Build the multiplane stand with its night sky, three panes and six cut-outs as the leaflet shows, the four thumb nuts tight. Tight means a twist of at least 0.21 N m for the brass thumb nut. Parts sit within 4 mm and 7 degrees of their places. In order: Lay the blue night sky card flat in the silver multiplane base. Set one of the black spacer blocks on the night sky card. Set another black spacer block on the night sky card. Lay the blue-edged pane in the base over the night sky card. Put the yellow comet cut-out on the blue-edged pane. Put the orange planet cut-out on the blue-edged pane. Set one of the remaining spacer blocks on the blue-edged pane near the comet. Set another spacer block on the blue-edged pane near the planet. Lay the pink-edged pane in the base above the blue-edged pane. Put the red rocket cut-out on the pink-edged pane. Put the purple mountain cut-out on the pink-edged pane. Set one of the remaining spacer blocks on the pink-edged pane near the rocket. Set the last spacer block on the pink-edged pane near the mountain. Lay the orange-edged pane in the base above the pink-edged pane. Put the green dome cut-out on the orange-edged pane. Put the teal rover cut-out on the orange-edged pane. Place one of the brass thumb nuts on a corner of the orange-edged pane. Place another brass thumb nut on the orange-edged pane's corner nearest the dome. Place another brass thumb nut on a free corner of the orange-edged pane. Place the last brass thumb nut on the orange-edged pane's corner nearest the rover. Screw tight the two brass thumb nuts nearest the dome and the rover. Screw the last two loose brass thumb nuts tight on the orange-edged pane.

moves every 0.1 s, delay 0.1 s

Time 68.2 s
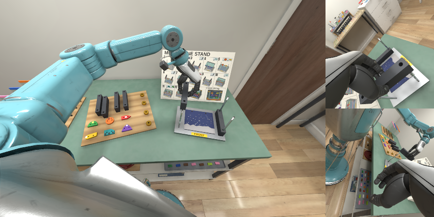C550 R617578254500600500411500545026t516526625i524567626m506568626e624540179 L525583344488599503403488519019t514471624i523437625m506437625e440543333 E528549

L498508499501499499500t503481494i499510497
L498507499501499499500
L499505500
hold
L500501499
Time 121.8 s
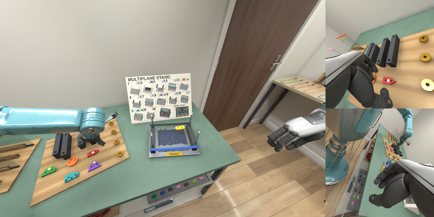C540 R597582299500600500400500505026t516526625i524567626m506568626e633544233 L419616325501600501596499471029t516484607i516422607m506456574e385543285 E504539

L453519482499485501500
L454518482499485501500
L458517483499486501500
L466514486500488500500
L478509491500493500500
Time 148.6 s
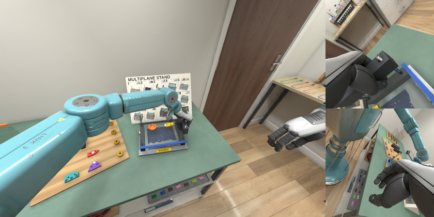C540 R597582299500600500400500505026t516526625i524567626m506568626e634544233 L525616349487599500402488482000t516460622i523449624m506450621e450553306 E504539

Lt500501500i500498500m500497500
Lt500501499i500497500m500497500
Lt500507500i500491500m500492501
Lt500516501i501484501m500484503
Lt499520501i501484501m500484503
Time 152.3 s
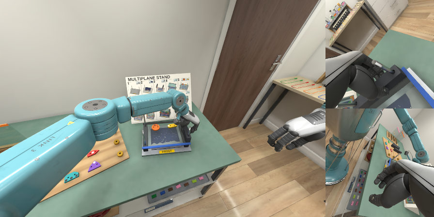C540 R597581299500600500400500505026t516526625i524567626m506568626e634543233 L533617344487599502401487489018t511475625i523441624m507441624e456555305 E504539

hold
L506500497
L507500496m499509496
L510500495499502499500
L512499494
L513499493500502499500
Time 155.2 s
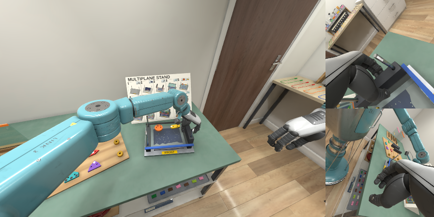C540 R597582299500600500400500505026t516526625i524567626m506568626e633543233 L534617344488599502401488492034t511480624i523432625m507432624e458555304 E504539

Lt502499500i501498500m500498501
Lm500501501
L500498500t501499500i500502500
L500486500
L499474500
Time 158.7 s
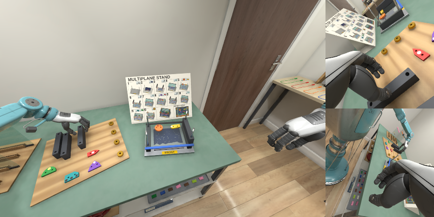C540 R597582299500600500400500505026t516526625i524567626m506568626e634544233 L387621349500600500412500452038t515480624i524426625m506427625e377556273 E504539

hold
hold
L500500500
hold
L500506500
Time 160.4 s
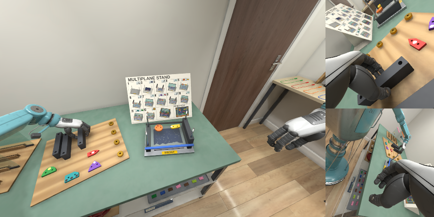C540 R597582299500600500400500505026t516526625i524567626m506568626e633544233 L385630349500600500413500451032t515476624i524429625m506430625e379560276 E504539

Lt500496500i500504500m500505500
Lt500501500i500504500m500505500
Li500504500m500505500
Li500504501m500501500
Li500504501
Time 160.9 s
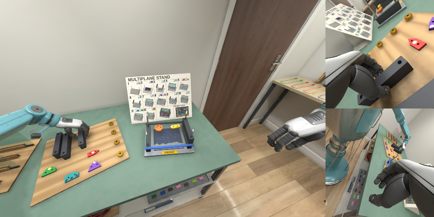C540 R597582299500600500400500505026t516526625i524567626m506568626e633544233 L385630349500600500413500451024t515475625i524435625m506437626e379560276 E504539

Li500505500
Li500507500
Lt501493499i499504499m500503499
Lt501485496i499506497m500507497
Lt502477494i498509496m500510496
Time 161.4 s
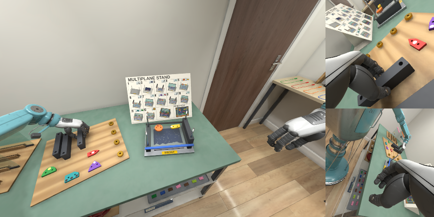C540 R597582299500600500400500505026t516526625i524567626m506568626e633544233 L385630349500600500413500451022t515476625i524440626m506437625e379560276 E504539

Lt502478494i498510496
Li498511496m499509496
hold
hold
L500494500
L500487500
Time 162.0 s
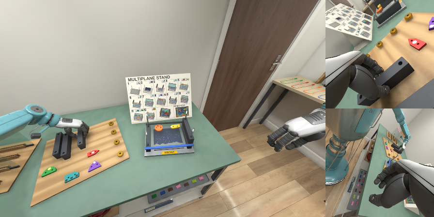C540 R597582299500600500400500505026t516526625i524567626m506568626e633544233 L385630349500600500413500451019t515473624i524440626m506439625e379560276 E504539

L501480500
L504477499
L512477499500502500500
L521479499500503500500
L533481500500504500500
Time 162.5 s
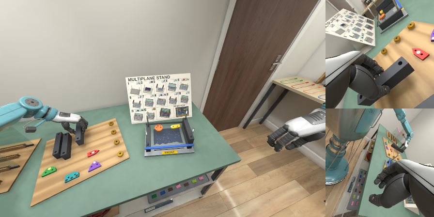C540 R597582299500600500400500505026t516526625i524567626m506568626e634544233 L389620349500600500412500453019t515473624i524440626m506439625e376555273 E504539

L542483499500505500500
L547484499500506499500e500492502
L548484499500506499500
L548484498500506499500
L548484498500506500500
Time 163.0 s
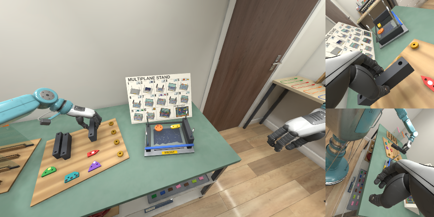C540 R597582299500600500400500505026t516526625i524567626m506568626e633544233 L413610348500600500408500462019t515473624i524440626m506439625e375551273 E504539

L548484499500506500500
L548485499500506499500
L548485498500506499500e512494517
L549484498500506500500
L549484498500506500500
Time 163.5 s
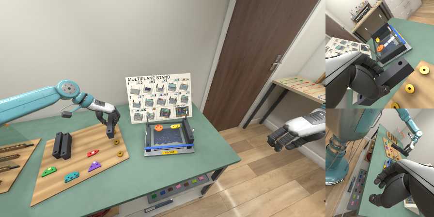C540 R597582299500600500400500505026t516526625i524567626m506568626e634544233 L439602347500600500404500472019t515473624i524440626m506439625e380549280 E504539

L548484499500506499500
L547484499500507499500
L548484499500507500500e524492522
L549484498500506500500e526491522
L547485498500505500500e527492521
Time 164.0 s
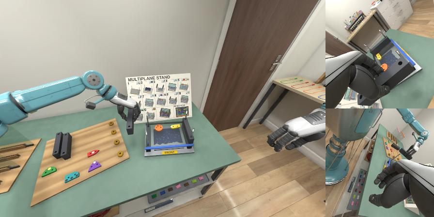C540 R597582299500600500400500505026t516526625i524567626m506568626e634544233 L465594346500600500401500484019t515473624i524440626m506439625e391547291 E504539

L539488499500505499500e524494517
L529491499500504499500e519496512
L515494499
L505498500
L500500500
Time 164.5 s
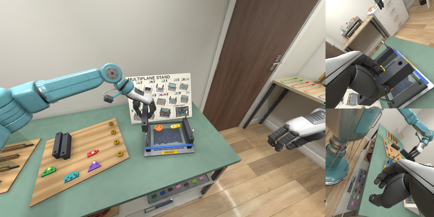C540 R597581299500600500400500505026t516526625i524567626m506568626e633543233 L481588345501600500400501491019t515473624i524440626m506439625e402543299 E504539

hold
hold
L500503499501501501500
L500507499501501502500
L500507499
L499505500
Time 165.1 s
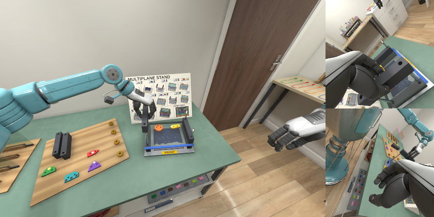C540 R597581299500600500400500505026t516526625i524567626m506568626e633543233 L481590344500600501400500492019t515473624i524440626m506439625e403544299 E504539

L499503500
hold
L500502500
L501502500
L500503500t503479493m500509497
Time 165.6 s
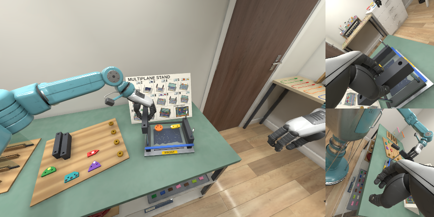C540 R597582299500600500400500505026t516526625i524567626m506568626e633543233 L481591344499600501400499491019t515473624i524440625m506439624e403544299 E504539

hold
L500506500
L500508500
L500510500
L499511500
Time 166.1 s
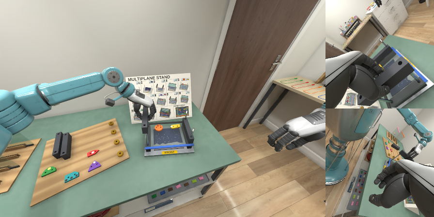C540 R597581299500600500400500505026t516526625i524567626m506568626e633544233 L481592345500600501400500491018t515473624i524440625m506440625e403545299 E504539

hold
hold
L500510500
hold
hold
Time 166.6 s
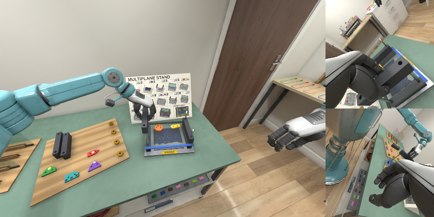C540 R597582299500600500400500505026t516526625i524567626m506568626e634544233 L481592345500600501400500491018t515474624i524441625m506440624e403545299 E504539

L501506500499500503500
L502504499499500505500
L502504500
hold
hold
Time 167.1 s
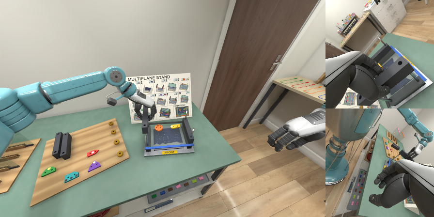C540 R597582299500600500400500505026t516526625i524567626m506568626e633543233 L481592345496600501400496491018t515474624i524441625m506440625e404544300 E504539

L501502499499500499500
L502501499499500498500
L501502500
L500502501
hold
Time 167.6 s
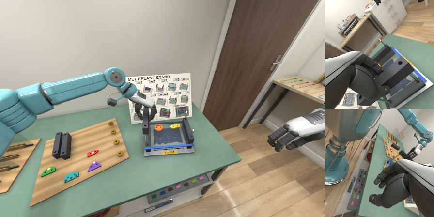C540 R597581299500600500400500505026t516526625i524567626m506568626e633543232 L481592344497600500400497491019t515474624i524440625m506440625e404545299 E504539

L500501499
hold
L500501499
hold
L501500499
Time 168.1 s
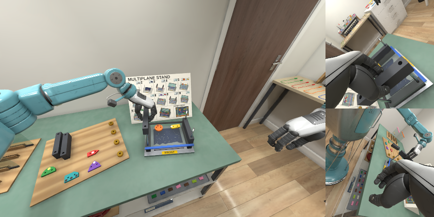C540 R597581299500600500400500505026t516526625i524567626m506568626e633543233 L481593344497600500400497491019t515474624i524440625m506440625e404545299 E504539

L502500499
L502501500
L501501501
L500501501
L499501501
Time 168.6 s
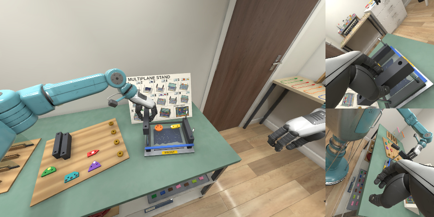C540 R597581299500600500400500505026t516526625i524567626m506568626e634543233 L482594344497600500400497491019t515474624i524440625m506440625e404545299 E504539

hold
L499502500
L500504499
L500506499
L500505499
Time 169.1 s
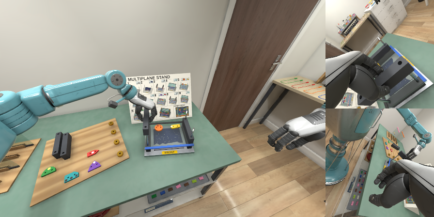C540 R597581299500600500400500505026t516526625i524567626m506568626e633543233 L482595344497600500400497491019t515474624i524440625m506440625e404546299 E504539

hold
L500500500
hold
hold
L500502500501500499500
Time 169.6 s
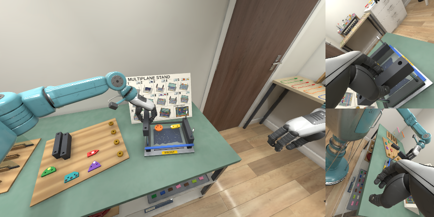C540 R597581299500600500400500505026t516526625i524567626m506568626e633543233 L481596344497600500400497491019t515474624i524440625m506440625e404547299 E504539

L500504500501500498500
L499504500
hold
L499501500
L500501500
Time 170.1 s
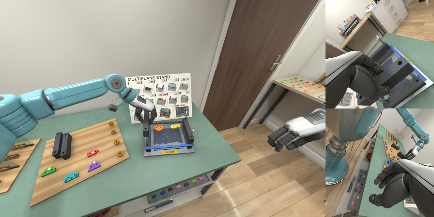C540 R597581299500600500400500505026t516526625i524567626m506568626e633543233 L481597344499600501400499491019t515474624i524440625m506440625e403548299 E504539

L500501499
L501501499t503478494i498509497m499509495
L501501499
L501501500
L501501501
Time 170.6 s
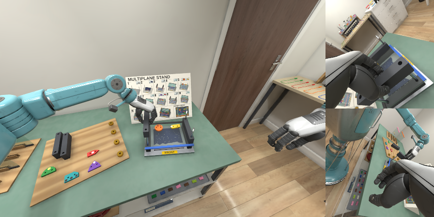C540 R597581299500600500400500505026t516526625i524567626m506568626e633543233 L481598344499600501400499491019t515473624i523440625m506440625e403548299 E504539

L500501501
L500501501
hold
L500500500
hold
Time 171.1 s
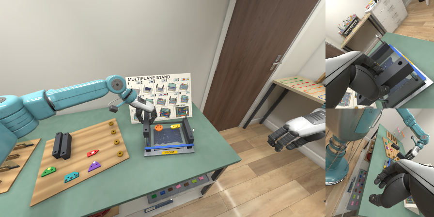C540 R597581299500600500400500505026t516526625i524567626m506568626e633543233 L481599344499600501400499491019t515473624i523440625m506439625e404548299 E504539

hold
L500502500
L500506499
L500512499499500500500
L500518500e502505500
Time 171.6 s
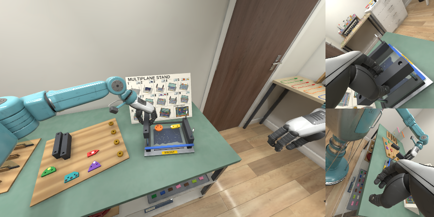C540 R597581299500600500400500505026t516526625i524567626m506568626e633543233 L481601344499600501400499491019t515473624i523440625m506439625e403549299 E504539

L500527500
L500533500
L500532500
L500525500
L500516500
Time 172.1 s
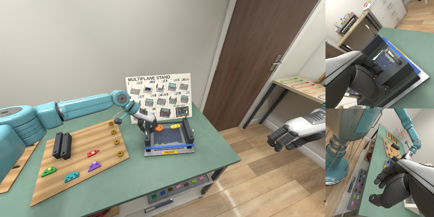C540 R597582299500600500400500505026t516526625i524567626m506568626e633544233 L481616344499600500400499491019t515473624i523440625m506439625e405556298 E504539

L500508500
L500504500
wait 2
Lt501489497i499505498m500505498
Lt499500500i500500501m500501500
Lt500501500i500499500m500499500
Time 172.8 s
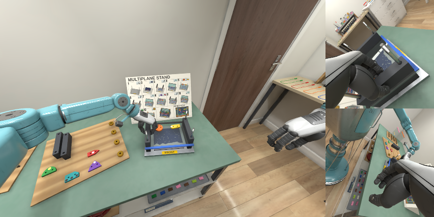C540 R597582299500600500400500505026t516526625i524567626m506568626e633544233 L481618345499600500400499491019t515474624i523440625m506439624e405558298 E504539

Lt500501500i500498500m500498500
Lt500501500i500498500m500498500
Lt500502500i500497500m500497500
Lt501507500i500490500m500491501
Lt501505500
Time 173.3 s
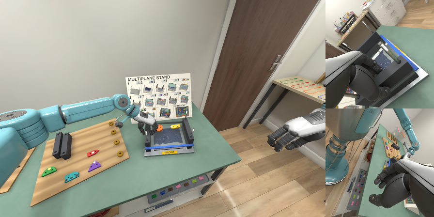C540 R597582299500600500400500505026t516526625i524567626m506568626e633544233 L481619344499600500400499491026t514477624i523436626m506436625e406558298 E504539

Lt500502500m501493500
Lt500499500
hold
hold
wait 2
L500494500
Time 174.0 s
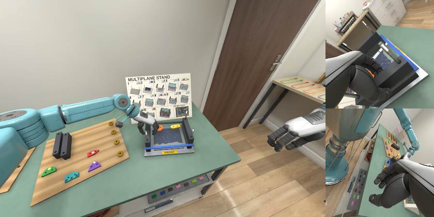C540 R597582299500600500400500505026t516526625i524567626m506568626e633544233 L481619344499600500400499491037t515480624i523428626m507427625e406558298 E504539

L500482500
L496471500500499500500e493483500
L488466500500496500500
L476469500500493500500
L462478500500489500500
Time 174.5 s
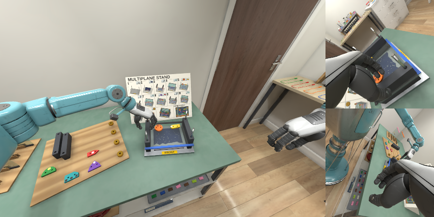C540 R597582299500600500400500505026t516526625i524567626m506568626e633544233 L478606344499600500401499487037t515480624i523428626m507427625e402552298 E504539

L453485500500486500500
L450488500500485500500e467490474
L450488500500485500500e470490473
L450488500499486500500e473492472
L450488501499486500500e476493472
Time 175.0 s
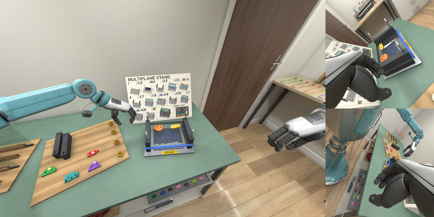C540 R597582299500600500400500505026t516526625i524567626m506568626e633544233 L452598345499600501407499462037t515480624i523428626m507427625e385547285 E504539

L450488501500485500500
L451488500500485500500
L451488500500485500500
L450488501500485500500
L450488501500485500500
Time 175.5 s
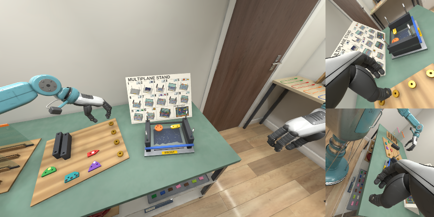C540 R597582299500600500400500505026t516526625i524567626m506568626e633544233 L425592345500600500422500438037t515480624i523428626m507427625e373544270 E504539

L450488500500485500500
L450488500500485500500
L450488501500486500500
L450488501500486500500
L455490501500487500500
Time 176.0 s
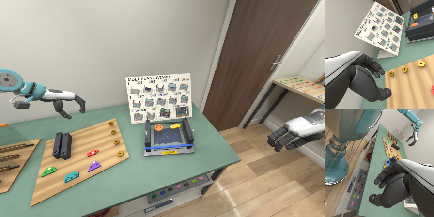C540 R597582299500600500400500505026t516526625i524567626m506568626e633544233 L398585346501600500441501419037t515480624i523428626m507427625e368543259 E504539

L464491500500489501500
L477494500500493501500
L490497500
L498500500500499500500
hold
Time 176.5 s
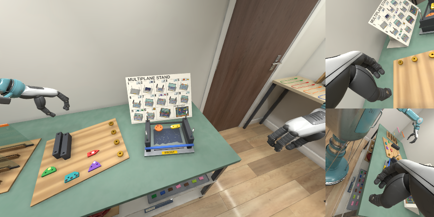C540 R597582299500600500400500505026t516526625i524567626m506568626e633544233 L384582346500600500454500411037t515480624i523428626m507427625e367542255 E504539

hold
L500500500
B499501501
B494507511
B484518528
B475529543
B471533549
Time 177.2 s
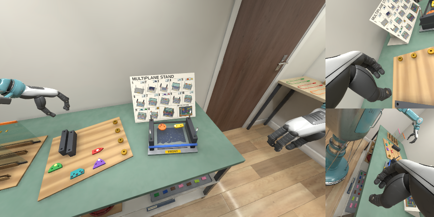C540 R597582299499600500400499505026t516526625i524567626m506568626e632543232 L384582346500600500454500411037t515480624i523428626m507427625e365542254 E504539

B474530545
B482520531
B493507512
hold
hold
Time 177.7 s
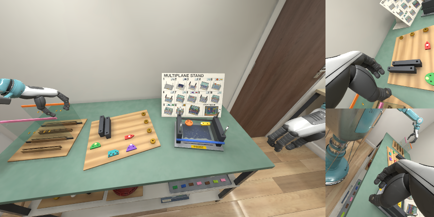C540 R597581299500600500400500505026t516526625i524567626m506568626e634544233 L385582346501600501454501411037t515480624i523428626m507427625e367542256 E504539

hold
hold
hold
hold
L490501500500496501500t500496500i500505499m500503500
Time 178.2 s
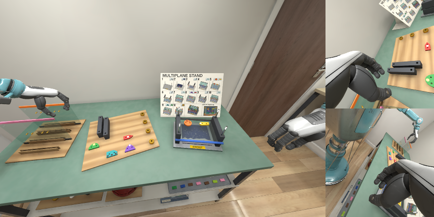C540 R597582299500600500400500505026t516526625i524567626m506568626e634544233 L384582346500600500454500411037t515480624i523428626m507427625e367542255 E504539

L478503499500491503500t500495500i500506499m500504500
L467506498501486504500t500495500i500505500m500504500
L460507498501482505500t500496500i500504500m500504500
L455507498501481506500t500496500m500504500
L455506498501481507500t500499500i500501500m499500500
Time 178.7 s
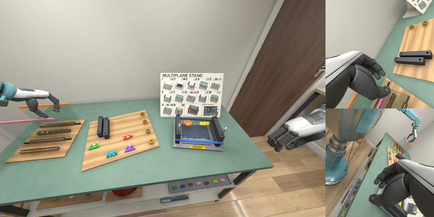C540 R597582299500600500400500505026t516526625i524567626m506568626e633544233 L371584346495600500472499404026t515474624i523434625m507432625e366542252 E504539

L455507498501481507500t500493498i500504499m500503499
L456507499501481506500t500498500i501500500m500501500
L464505499501484505500t500492498i500503499m500504499
L474504499500489504500t500502501i500499501m500500501
L486502499500494502500t500498500i500501500m500501500
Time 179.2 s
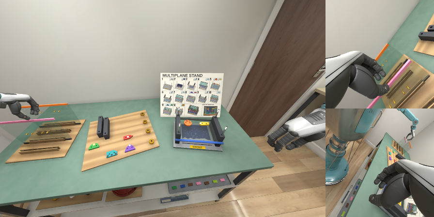C540 R597582299500600500400500505026t516526625i524567626m506568626e634544233 L348587345484599499506499400018t515468624i524437625m506435624e365543251 E504539

L496501500t501493498i499504499m500504499
Lt500502500i500499500m500500501
Lt499505501m500499501
hold
hold
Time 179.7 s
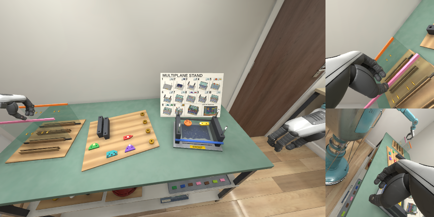C540 R597582299500600500400500505026t516526625i524567626m506568626e633544233 L344588345483598498511500401016t515468623i524437625m506436625e365543251 E504539

hold
L500500501
hold
hold
hold
L499507500
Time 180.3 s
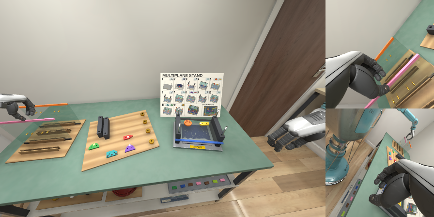C540 R597582299500600500400500505026t516526625i524567626m506568626e633544233 L344588345483598498511500401020t515471624i524436625m506436625e365543251 E504539

L498515500
L497519500
L497518500
L498515500
L498511499
